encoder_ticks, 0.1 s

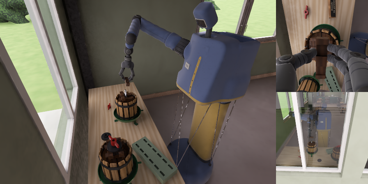R joints 129 60 -122 135 -78 7 -10, 576 -349 434, 13 -2 -99, -98 16 -13, 24, tips 0 -24 176, 15 22 178, -15 22 178. Torso joints 777. Base. Camera 890 893 1095, -27 -80 -54, -94 34 -4
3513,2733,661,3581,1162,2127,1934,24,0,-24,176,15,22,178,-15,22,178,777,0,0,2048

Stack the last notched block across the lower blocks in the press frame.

3462,2716,636,3590,1208,2063,1917,9,0,2,164,15,0,169,-15,1,170,777,0,0,2048
